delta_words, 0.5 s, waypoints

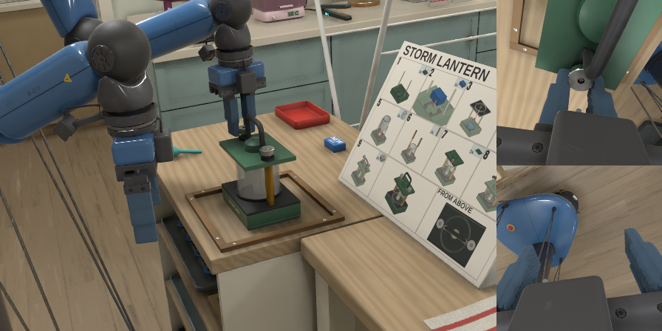R -165 378 721, 1 100 0, 10 -1 -99, 94. L -44 394 1081, 0 100 0, -87 0 -49, 23. Base. Camera 539, -3 40 92, 100 8 0

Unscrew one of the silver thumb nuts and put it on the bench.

R right 0 L left 2 up 1 near 6 ccw 40 open 12 B500500500
